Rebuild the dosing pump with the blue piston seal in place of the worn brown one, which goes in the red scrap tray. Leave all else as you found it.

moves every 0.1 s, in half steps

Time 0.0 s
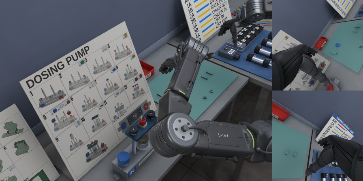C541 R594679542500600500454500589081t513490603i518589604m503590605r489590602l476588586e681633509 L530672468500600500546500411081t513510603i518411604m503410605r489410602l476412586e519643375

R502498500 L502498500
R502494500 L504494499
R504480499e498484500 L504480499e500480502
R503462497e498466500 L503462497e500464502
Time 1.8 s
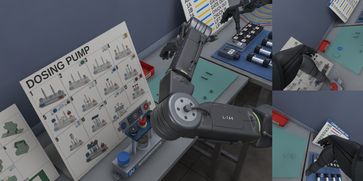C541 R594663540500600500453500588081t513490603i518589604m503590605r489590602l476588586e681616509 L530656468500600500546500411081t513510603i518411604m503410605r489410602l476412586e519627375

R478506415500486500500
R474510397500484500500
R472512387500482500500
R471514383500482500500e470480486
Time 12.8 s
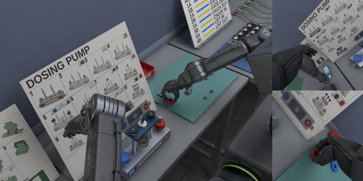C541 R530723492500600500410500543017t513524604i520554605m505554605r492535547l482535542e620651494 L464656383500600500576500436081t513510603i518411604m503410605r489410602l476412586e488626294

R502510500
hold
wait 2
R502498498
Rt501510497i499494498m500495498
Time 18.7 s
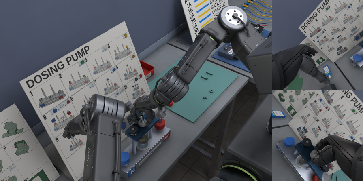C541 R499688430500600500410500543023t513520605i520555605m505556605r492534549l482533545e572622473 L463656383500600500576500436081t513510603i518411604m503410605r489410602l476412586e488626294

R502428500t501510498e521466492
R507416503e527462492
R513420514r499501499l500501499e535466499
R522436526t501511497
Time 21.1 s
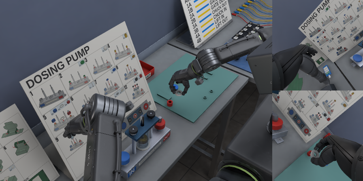C541 R538706487499600499410500543023t513520604i520555605m505556605r492536547l482535543e632646491 L464656383500600500576500436081t513510603i518411604m503410605r489410602l476412586e488627294

R547550566
R543554560
R535556550
R529560539e514530497
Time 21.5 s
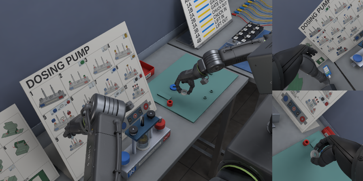C541 R545715497500600499410500543023t513520604i520555605m505556605r492536547l482535543e639651489 L464656383500600500576500436081t513510603i518411604m503410605r489410602l476412586e488627294

R520556524
R511550514
R505538505
R502526502
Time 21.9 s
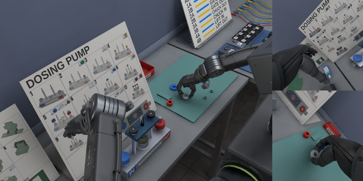C541 R547724501500600500410500543023t513520604i520555605m505556605r492536547l482535543e640655489 L464656383500600500576500436081t513510603i518411604m503410605r489410602l476412586e488627294

hold
R502504498
hold
hold
hold
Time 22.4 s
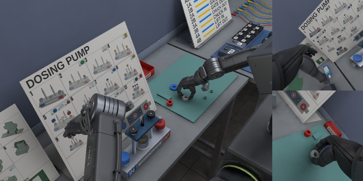C541 R547726501500600500410500543023t513520604i520555605m505556605r492536547l482535543e639655490 L464656383500600500576500436081t513510603i518411604m503410605r489410602l476412586e488627294

hold
hold
R500498498
Rt502511498
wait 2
R502500498t501509498i499496499m500496498
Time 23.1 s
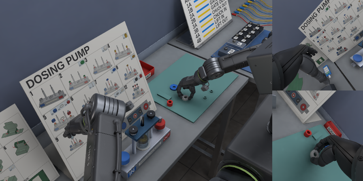C541 R547726501500600500410500543023t514520604i520555605m505556605r492536547l482535543e639655490 L464656383500600500576500436081t513510603i518411604m503410605r489410602l476412586e488627294

Rt500503500i500499500m500499500
R502502498t499500500i500501500m500501500
R502498498t499499500i500501500m500501500
R502484498t500498500i500502500m500502500
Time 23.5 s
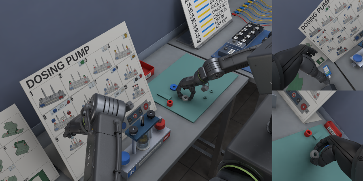C541 R547726501500600500410500543026t513518605i520557605m505557605r492536547l482535543e639655490 L464656383500600500576500436081t513510603i518411604m503410605r489410602l476412586e488627294

R499466496t500498500i500502500m500503500
R490440484t500494500i500507500m500507500r500499501l500500501
R478420466500498500500t499494500i500509500m500509500l501498502
R463418440500494500500m500507500r500498505l500499503
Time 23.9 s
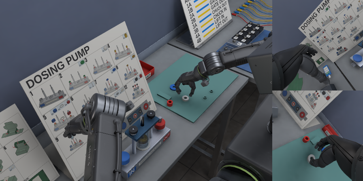C541 R545716498500600500410500543039t513513605i520564605m505565605r492535548l482534544e640653489 L464656383500600500576500436081t513510603i518411604m503410605r489410602l476412586e488627294

R450424421500492500500r500499504l501498504
R443432406500492500500l500499505e438464515
R440436400500492500500r500500502e428456515
R438436401500490500500r500500502
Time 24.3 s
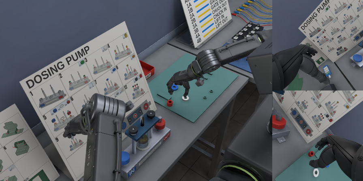C541 R535704482500600500408500538043t513511605i520566605m505567605r492534552l482532549e631648492 L464656383500600500577500436081t513510603i518411604m503410605r489410602l476412586e488627294

R440438400500490500500
R440438400500490500500r500500502l500500501
R440438400498490500500
R438436401498490500500r500500502e401448488
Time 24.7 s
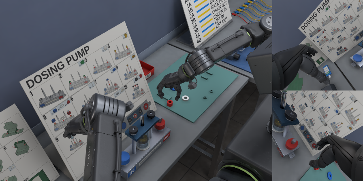C541 R524694466500600500406500533043t513511605i520567605m505567605r492534554l482532550e616640493 L464656383500600500577500436081t513510603i518411604m503410605r489410602l476412586e488627294

R438438401498490500500e400444480
R440436400500490500500
R440440400500490500500
R446446407500492502500
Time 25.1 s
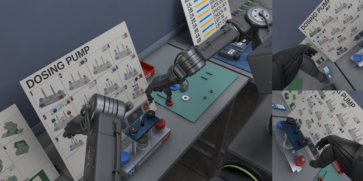C541 R515684451501600500404501528043t513511605i520567605m505567605r492534555l482532550e598631489 L463656383500600500577500436081t513510603i518411604m503410605r489410602l476412586e488626294

R452462418498492502500
R465492442e441484474
R480524463
R492544483
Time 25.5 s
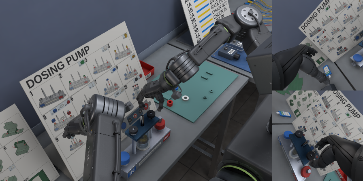C541 R507683439500600500403500525043t513511605i520567605m505567605r492534555l482532550e587627484 L463656383500600500576500436081t513510603i518411604m503410605r489410602l476412586e488627294

R501548494
R502532500
R502516500
hold
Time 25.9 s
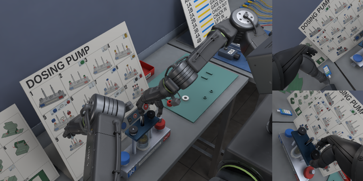C541 R507688439500600500403500525043t513511605i520567605m505567605r492534555l482532550e585630484 L463656383500600500576500436081t513510603i518411604m503410605r489410602l476412586e488627294

hold
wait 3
R504498501
R505498503
hold
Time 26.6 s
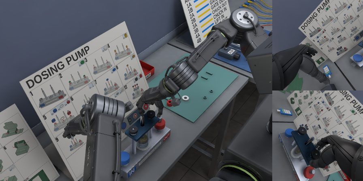C541 R507688439500600500403500525043t513511605i520567605m505567605r492534555l482532550e585630484 L463656383500600500576500436081t513510603i518411604m503410605r489410602l476412586e488627294

hold
hold
hold
R493500504499500496500
R486502509498500492500
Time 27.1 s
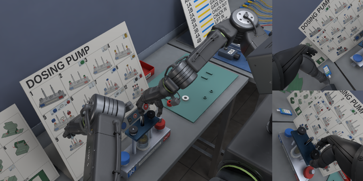C541 R507688439500600499403500525043t513511605i520567605m505567605r492534555l482532550e585630485 L463656383500600500576500436081t513510603i518411604m503410605r489410602l476412586e488627294

R480500523498500492500
R480500533
R470498533
R460498523t500505500
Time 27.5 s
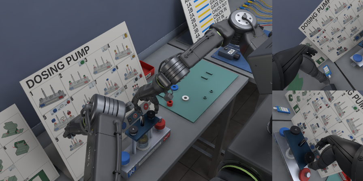C541 R502688444504600499403504525050t512504604i520567605m505567605r492534555l482532550e584631484 L464656383500600500576500436081t513510603i518411604m503410605r489410602l476412586e488627294

R453498502t500508500e463498481
R455498479t502510500
R475498458t505510500
R498498451t507507500
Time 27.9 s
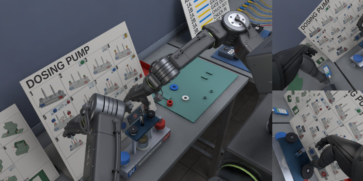C541 R495688441504600499403504525039t511515604i520567605m505567605r492534555l482532550e578631481 L463656383500600500577500436081t513510603i518411604m503410605r489410602l476412586e488627294

R528498459t505503500
R546498478t502498500
R551498501t499496500
R546498523t497493500
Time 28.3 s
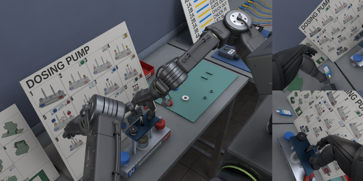C541 R501688437504600499403504525036t517518604i520567605m505567605r492534555l482532550e579630482 L463656383500600500577500436081t513510603i518411604m503410605r489410602l476412586e488626294

R529498539t495492500
R508498547t491493500
R480500543t489498500e502504502
R459500527t491503500
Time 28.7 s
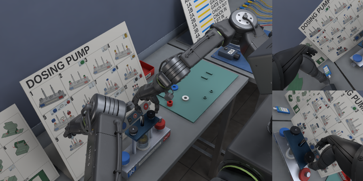C541 R502688444504600499403504525049t511505604i520567605m505567605r492534555l482532550e584631484 L464656383500600500576500436081t513510603i518411604m503410605r489410602l476412586e488626294

R451500500t495505500
R456498477t499506500
R478496462t502505500
R501498455t505504501
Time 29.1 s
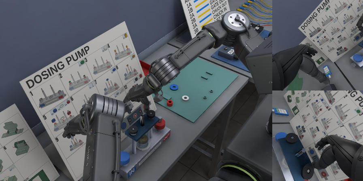C541 R495688441504600499403504525040t506514604i520567605m505567605r492534555l482532550e578631481 L463656383500600500576500436081t513510603i518411604m503410605r489410602l476412586e488627294

R529498461t506501501
R546498476t507497501
R555498499t506493501
R552500522t503489501e543496521
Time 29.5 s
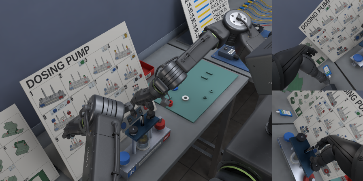C541 R501688437504600499403504525035t518519604i520567605m505567605r492534555l482532550e579630481 L463656383500600500577500436081t513510603i518411604m503410605r489410602l476412586e488627294

R533500540t497487501
R508500549t493489500
R480500543t491495500
R459500529t491501499
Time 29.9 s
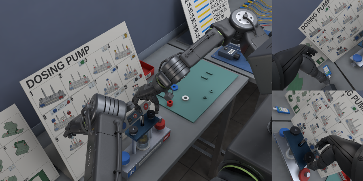C541 R503688444504600499403504525052t516502605i520567605m505567605r492534555l482532550e584630484 L464656383500600500576500436081t513510603i518411604m503410605r489410602l476412586e488626294

R451500502t493506500
R457498479t498509500
R477498460t502510500
R500498453t506510500
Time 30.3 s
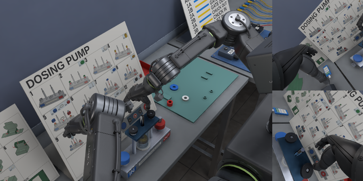C541 R495688442504600499403504525043t501512603i520567605m505567605r492534555l482532550e578631482 L463656384500600500576500436081t513510603i518411604m503410605r489410602l476412586e488627294

R526498458t512506501
R545498472t512500501e515488503
R554498497t510495502e533490513
R551500520t505491502
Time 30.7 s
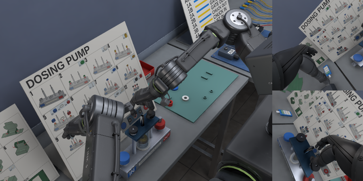C541 R501687437504600499403504525034t519520603i520567605m505567605r492534555l482532550e579629481 L463656383500600500577500436081t513510603i518411604m503410605r489410602l476412586e488627293

R533500540t500489502
R510502547t495489501
R480502543t493493500
R461500529t492500500
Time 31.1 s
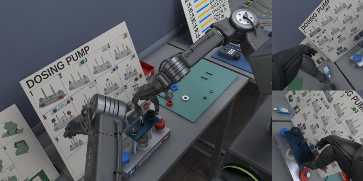C541 R502687444504600498403504525055t519499604i520567605m505567605r492534555l482532550e584630484 L464656383500600500576500436081t513510603i518411604m503410605r489410602l476412586e488626294

R452500504t491507500
R455498481t494513500
R473498461t500515500
R498498451t506513500
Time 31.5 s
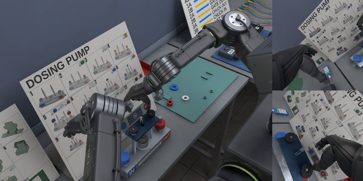C541 R496687442504600499403504525044t501511603i520567605m505567605r492534555l482532550e578631482 L463656384500600500576500436081t513510603i518411604m503410605r489410602l476412586e488627294

R525498456t512510501e494486491
R545498470t513503501
R554498497t509497501
R550500522t504494501
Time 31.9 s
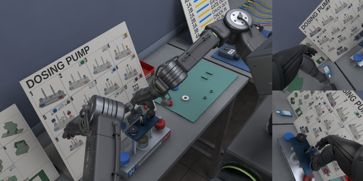C541 R501687437503600499403504525033t519522603i520567605m505567605r492534555l482532550e579629481 L463656383500600500577500436081t513510603i518411604m503410605r489410602l476412586e488627293

R531500540t500490501
R508502549t495489501
R480502543t493492501
R459500529t489499500
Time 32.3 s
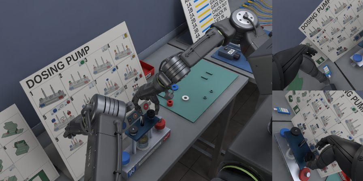C541 R503687444504600498403504525054t519501604i520567605m505567605r492534555l482532550e584630484 L464656383500600500576500436081t513510603i518411604m503410605r489410602l476412586e488626294

R450500505t490507500
R453498481t494513500e456496477
R471498461t501513500e464488477
R498498451t505511501
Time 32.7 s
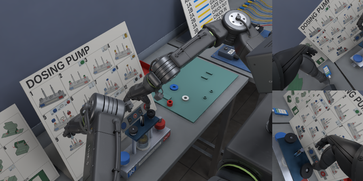C541 R495687442504600499403504525042t503512603i520567605m505567605r492534555l482532550e578630481 L463656384500600500576500436081t513510603i518411604m503410605r489410602l476412586e488626294

R526498458t510508501
R547498472t510502501
R553498499t508497501
R550500522t504492501
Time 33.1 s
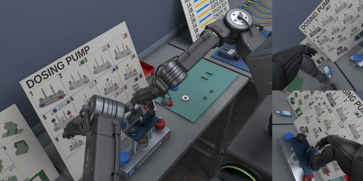C541 R500687437504600499403504525031t516523603i520567605m505567605r492534555l482532550e579629481 L463656383500600500577500436081t513510603i518411604m503410605r489410602l476412586e488627293

R531502540t499488501
R508502547t494488501
R480502543t489491501
R460502531t488499500
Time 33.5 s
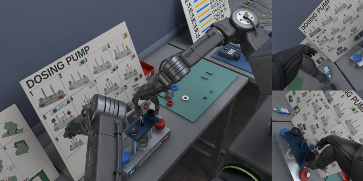C541 R503687444504600498403504525054t517501604i520567605m505567605r492534555l482532550e584630484 L464656383500600500576500436081t513510603i518411604m503410605r489410602l476412586e488626294

R450500506t489507500
R453500481t495511500e459496478
R475498460t501509500
R500498451t503506500
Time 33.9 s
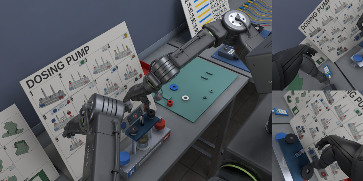C541 R495687441504600499403504525041t508513604i520567605m505567605r492534555l482532550e578630481 L463656383500600500577500436081t513510603i518411604m503410605r489410602l476412586e488627294

R529498453t504502500
R546498468t504499500
R553500499t503496501
R548498525t501496501
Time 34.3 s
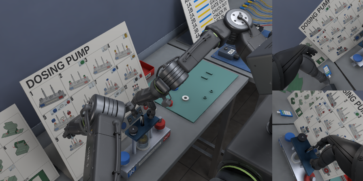C541 R502687437503600499403504525041t514513604i520567605m505567605r492534555l482532550e579629481 L463656383500600500576500436081t513510603i518411604m503410605r489410602l476412586e488626294

R538498527501500504500
R530496516502498508500t498499500
R521496502t498500500
R514496497501500504500t499500500e511492502
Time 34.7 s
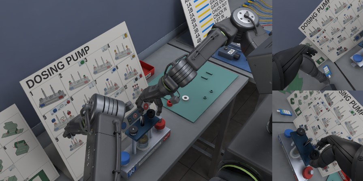C541 R506686439500600500403500524043t513511605i520567605m505567605r492534555l482532550e585629484 L463656383500600500576500436081t513510603i518411604m503410605r489410602l476412586e488627294

hold
hold
hold
R504500501t500503500i500497500m500497500
R504502501t500505500i500495500m500495500
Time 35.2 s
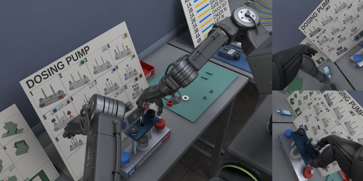C541 R507686439500600500403500525042t513511605i520566605m505567605r492534555l482532550e585628484 L463656383500600500576500436081t513510603i518411604m503410605r489410602l476412586e488627294

Rm500495500
R502502500t500505500i500495500m500495500
Rt500505500i500495500m500495500
Rt500505500i500495500m500495500
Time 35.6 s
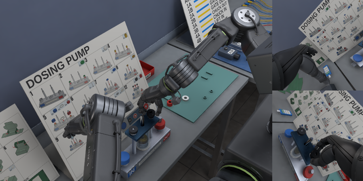C541 R507687439500600500403500525030t513517605i520560605m505560605r492534555l482532550e585629484 L463656383500600500576500436081t513510603i518411604m503410605r489410602l476412586e488627294

Rt500505500i500495500m500495500
Rt500501499i500495500m500495500
Ri500495500m500499499
Rt500506499i499499500m500498499
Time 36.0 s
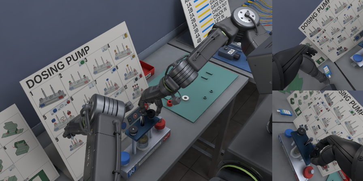C541 R507687439500600500403500525025t513518605i521555606m505557606r492534555l482532550e585629484 L463656383500600500576500436081t513510603i518411604m503410605r489410602l476412586e488627294

Rt501513497i499498499m500496498r500500499l501501499
Rt501519496i499495498m500493498r500500497l501501498
Ri499493498
Rt501516496m500492497l501500498
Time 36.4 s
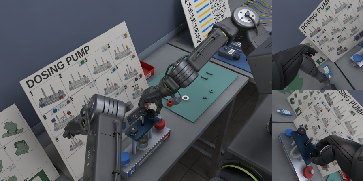C541 R507687439500600500403500525023t513521604i520556605m505557605r492534553l482533548e585629484 L464656383500600500576500436081t513510603i518411604m503410605r489410602l476412586e488627294

Rr500500498l500500498
R502496502r500500498
R502486500r500500498l500500498
R504472501
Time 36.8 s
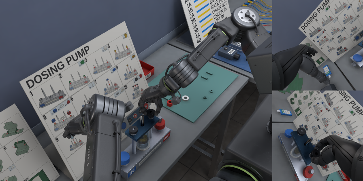C541 R507686439500600500403500525023t513521604i520556605m506557605r492534551l482533546e585628484 L463656383500600500576500436081t513510603i518411604m503410605r489410602l476412586e488627294

R510456508r500500498l500501498
R518450519
R535478538
R551518557r500501498l500501498
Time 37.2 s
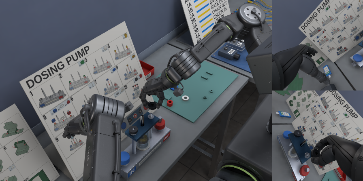C541 R509680442500600500403500525023t513521604i520556605m506557605r492534549l482534544e590626485 L463656383500600500576500436081t513510603i518411604m503410605r489410602l476412586e488627294

R564554572e584542537
R571570583e596552537
R575576584e603556531
R577576586r499501499
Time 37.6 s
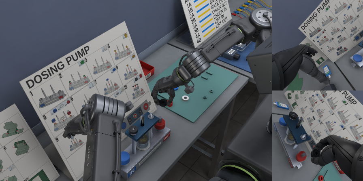C541 R520690455499600499403500525023t513521604i520556605m506557605r492535547l482535543e606634491 L463656383500600500576500436081t513510603i518411604m503410605r489410602l476412586e488627294

R577576584
R576578586
R576578586
R573578585
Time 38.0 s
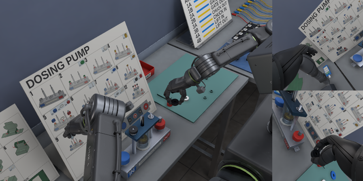C541 R533703470499600499403500525023t513521604i520556605m506557605r491536547l482535543e625645493 L464656383500600500576500436081t513510603i518411604m503410605r489410602l476412586e488627294

R565576574
R553574558
R537570537
R521564522e510514498
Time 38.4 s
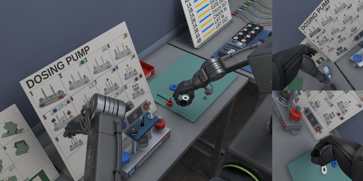C541 R543716481500600499403500525023t513521604i520556605m506557605r491536547l482535543e637653490 L464656383500600500576500436081t513510603i518411604m503410605r489410602l476412586e488626294

R510552510
R505540503
R502524500
R502510498
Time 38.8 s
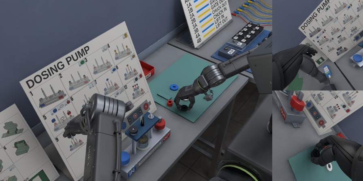C541 R544724482500600500403500525023t513521604i520556605m506557605r491536547l482535543e636654491 L463656383500600500576500436081t513510603i518411604m503410605r489410602l476412586e488627294

hold
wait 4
R500498498
hold
hold
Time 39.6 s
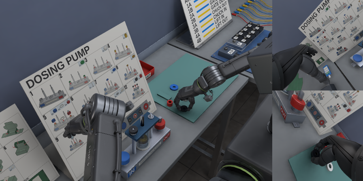C541 R543724482500600500403500525023t513521604i520556605m506557605r491536547l482535543e635654491 L464656383500600500576500436081t513510603i518411604m503410605r489410602l476412586e488627294

Rt502515496i499492498r500501500
hold
hold
R502500498t501508498i499496499m500496499
R502502498t499500500i499500500m500500501r500499500
